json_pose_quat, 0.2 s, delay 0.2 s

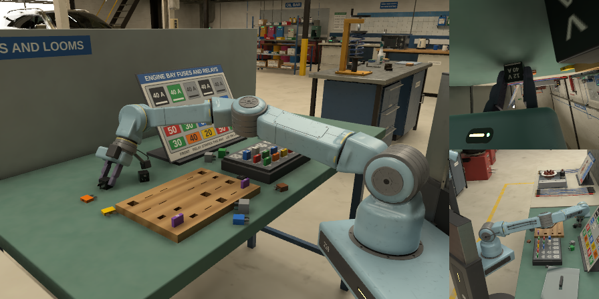R 729 -276 21, 40 47 -79, -77 64 0, 27. Base. Camera 576 676 429, -16 -93 -33, -99 17 0
{"arm": {"position": [0.729, -0.276, 0.021], "rotation": [0.295, -0.401, 0.857, 0.136], "gripper": 0.027}, "base": [0.000, 0.000, 0.000]}

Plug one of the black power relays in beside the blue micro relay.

{"arm": {"position": [0.719, -0.278, 0.074], "rotation": [0.278, -0.382, 0.873, 0.123], "gripper": 0.018}}
